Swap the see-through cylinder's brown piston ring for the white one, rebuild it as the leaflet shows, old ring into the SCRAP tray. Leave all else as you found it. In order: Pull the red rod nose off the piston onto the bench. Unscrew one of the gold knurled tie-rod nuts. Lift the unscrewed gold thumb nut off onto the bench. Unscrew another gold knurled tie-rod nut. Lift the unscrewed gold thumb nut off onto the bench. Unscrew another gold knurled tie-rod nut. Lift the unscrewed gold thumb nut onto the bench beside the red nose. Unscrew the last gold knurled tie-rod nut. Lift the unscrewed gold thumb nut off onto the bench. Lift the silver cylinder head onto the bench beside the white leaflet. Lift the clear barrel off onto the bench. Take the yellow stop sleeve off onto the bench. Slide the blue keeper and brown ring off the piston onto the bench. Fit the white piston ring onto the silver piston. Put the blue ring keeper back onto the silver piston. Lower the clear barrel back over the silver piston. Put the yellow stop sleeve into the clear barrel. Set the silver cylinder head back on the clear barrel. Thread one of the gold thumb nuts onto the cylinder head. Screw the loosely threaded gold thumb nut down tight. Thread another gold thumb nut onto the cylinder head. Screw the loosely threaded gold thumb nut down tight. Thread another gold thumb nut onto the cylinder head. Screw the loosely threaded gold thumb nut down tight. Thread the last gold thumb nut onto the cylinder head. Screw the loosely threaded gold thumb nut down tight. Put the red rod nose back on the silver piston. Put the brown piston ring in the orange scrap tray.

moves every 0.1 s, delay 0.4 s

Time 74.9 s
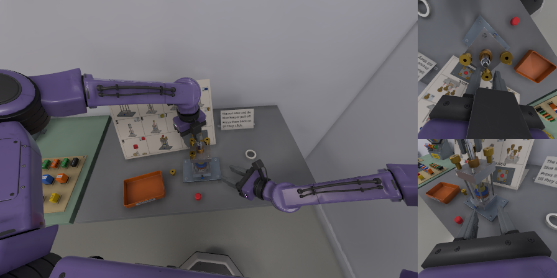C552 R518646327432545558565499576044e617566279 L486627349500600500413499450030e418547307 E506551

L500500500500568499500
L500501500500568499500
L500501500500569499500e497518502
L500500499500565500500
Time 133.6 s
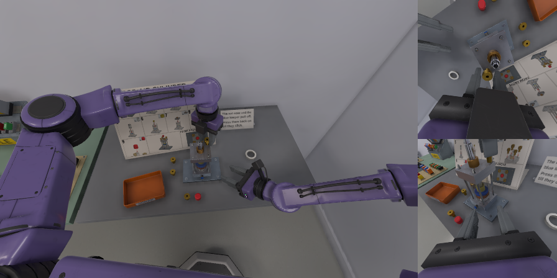C552 R518646327432545558565499576044e617566279 L500627350500600500421500561030e425564313 E506551

L500500500500520500470
hold
hold
L501500499500500500500
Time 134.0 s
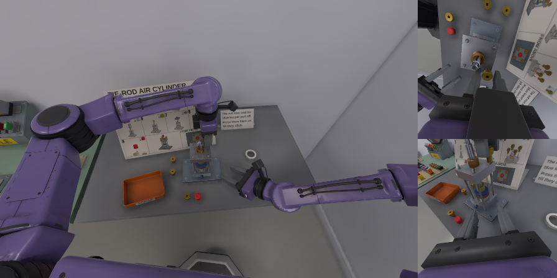C552 R518646327432545558565499576044e617566278 L500627350500600500494500600030e425570314 E506551

L501500499500496500500
L501500499500475500500
L501500499500451500500e501488500
L501500499500436500500
L500500499500432500500
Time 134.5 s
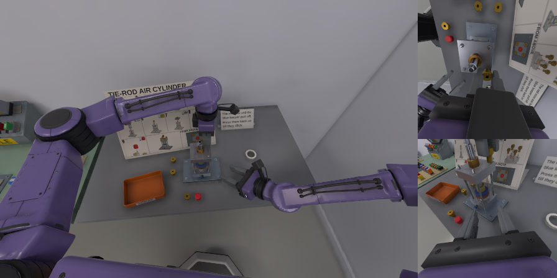C552 R518646327432545558565499576044e617566279 L500627350500600500503500600022e425573314 E506551

L500500500500432500500e503480499
L500500500500432500500
L500500500500432500500e503482498
L500500500500431500500
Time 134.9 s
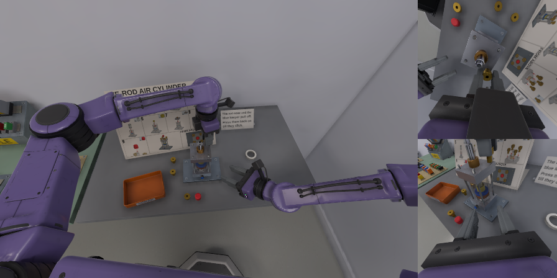C552 R518646327432545558565499576044e617566279 L500627350500600500454500589022e425569314 E506551

L500500500500431500500e505481497
L500500500500431500500
L500500500500432500500e507480496
L500500500500432500500
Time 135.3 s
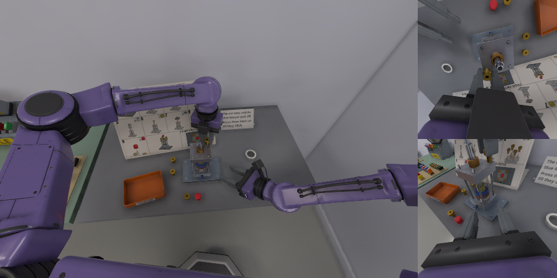C552 R518646327432545558565499576044e617566279 L500627350500600500402500520022e426561313 E506551

L500500500500431500500e508480495
L500500500500431500500
L500500499500432500500e511481494
L500500499500432500500
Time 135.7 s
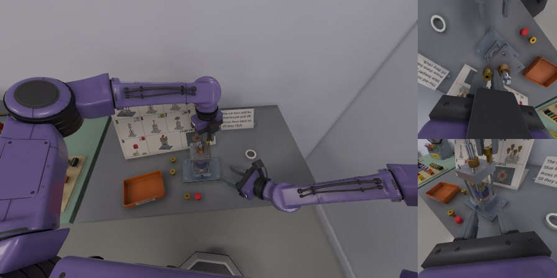C552 R518646327432545558565499576044e617566279 L500627350500600500424500435022e428553312 E506551

L500500499500431500500e514479492
L500500499500431500500
L500500499500432500500e518480491
L500500499499432500500
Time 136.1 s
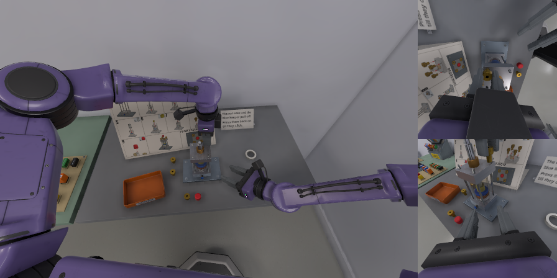C552 R518646327432545558565499576044e617566279 L500627350500600500503500400022e432545310 E506551

L500500499499432500500e520482489
L500500499499431500500
L500500499500431500500e523484488
L500500499500432500500
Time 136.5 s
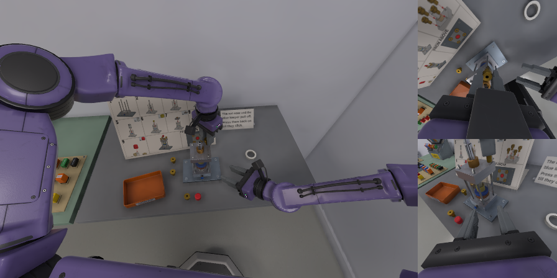C552 R518646327432545558565499576044e617566279 L500627350500600501580500440022e438537306 E506551

L500500499500432500500
L500500499500432501500e527489486
L500500499500432501500
L500500499500436501500
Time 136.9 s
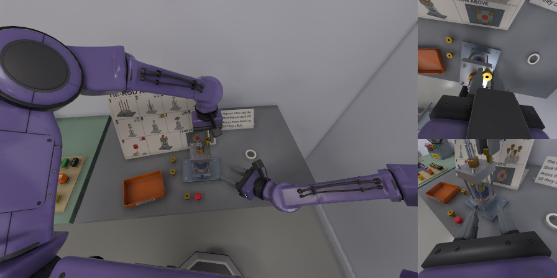C552 R518646327432545558565499576044e617566278 L500627350500600500597500526022e446530302 E506551

L501500499500456500500
hold
hold
hold
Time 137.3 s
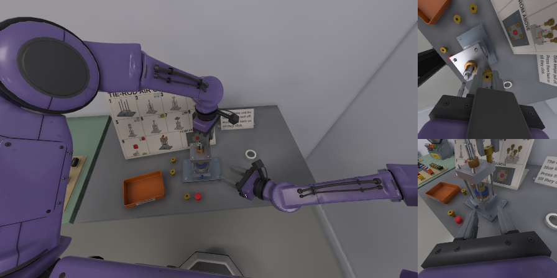C552 R518646327432545558565499576044e617566279 L500627350500600500541500591022e455525296 E506551

hold
L501500499500500500510
L501501499500500500508
hold
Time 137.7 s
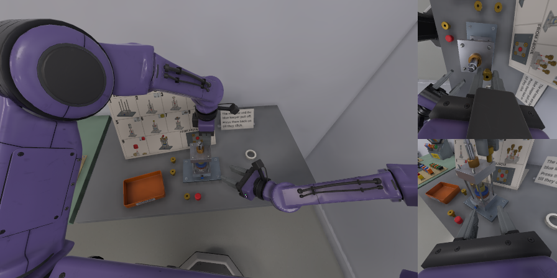C552 R518646327432545558565499576044e617566278 L500627350500600500503500600022e460524293 E506551

hold
L499500500500514500500
L499500500500538500500e483504510
L500500500500558500500
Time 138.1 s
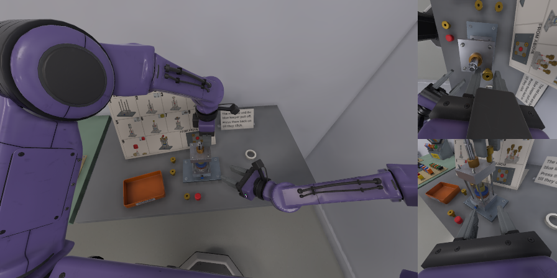C552 R518646327432545558565499576044e617566279 L500627350500600500502500600030e460524293 E506551

L500500500500567500500
L500499501500568500500e473512515
L500500500500568500500
L500500500500568500500
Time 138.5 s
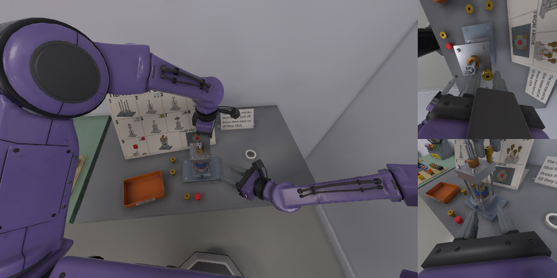C552 R518646327432545558565499576044e616566279 L500627350500600500532500595030e458525295 E506551

L499500500500568500500e476517514
L500500500500569500500
L500500500500568500500e478521513
L500500500500568500500
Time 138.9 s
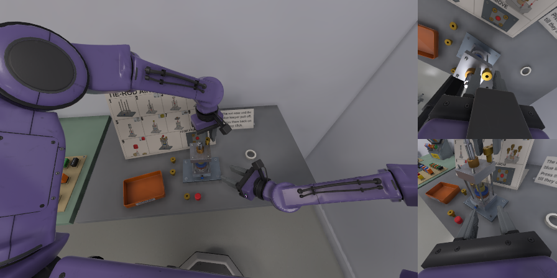C552 R518646327432545558565499576044e617566278 L500627350500600500594500535030e448529300 E506551

L500500500500568500500
L500500500500569500500e483522510
L500500500500569500500
L500500500500568500500e486523508
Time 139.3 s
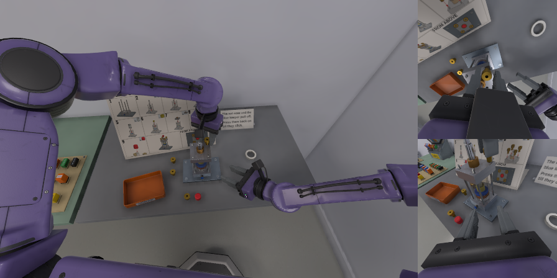C552 R518646327432545558565499576044e617566279 L500627350500600500586500448030e439535305 E506551

L500500500500568500500
L500500500500568500500e489522506
L500500500501568500500
L500500500501568500500e491522505
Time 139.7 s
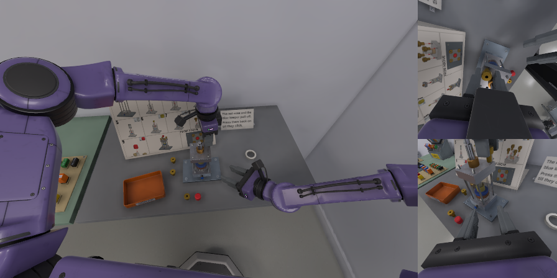C552 R518646327432545558565499576044e617566279 L500627350500600500513500401030e433544309 E506551

L500500500500569500500
L500500500500569500500e494522504
L500501500500568500500
L500501500500568500500e494520502
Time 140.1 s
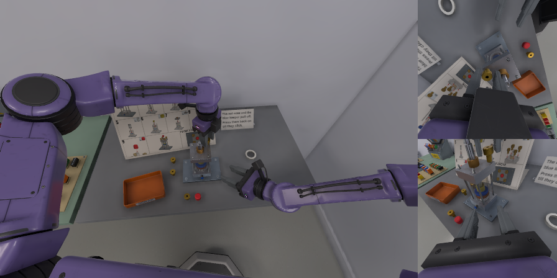C552 R518646327432545558565499576044e617566279 L500627350500600500431500428030e429552311 E506551

L500500499500568500500
L500500499500569500500e496522502
L500500499500569500500
L500500500500568500500e498520501
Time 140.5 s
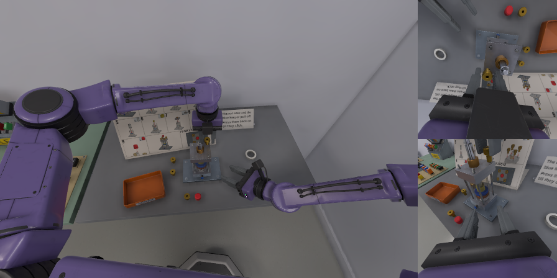C552 R518646327432545558565499576044e617566278 L500627350500600500400500509030e426559313 E506551

L500500500500568500500
L500500500500555500500e499517501
L500500500500531500500
L500501500500511500470
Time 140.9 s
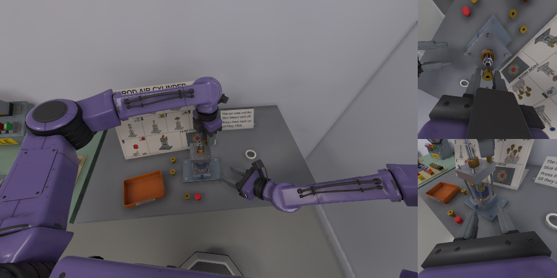C552 R518646327432545558565499576044e617566279 L500627350500600500445500584030e425567314 E506551

hold
L500500499
hold
L500500499500486500500
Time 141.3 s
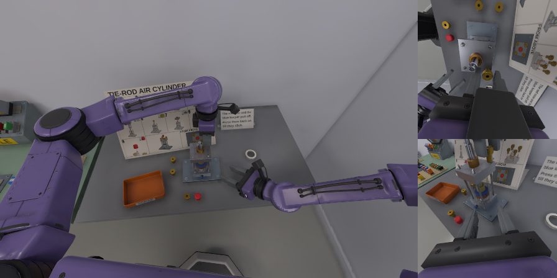C552 R518646327432545558565499576044e617566278 L500627350500600500503500600025e425572314 E506551

L500500499500463500500
L500500499500442500500e501486500
L500500499500433500500
L500500499500431500500
L500500499500431500500e501481498
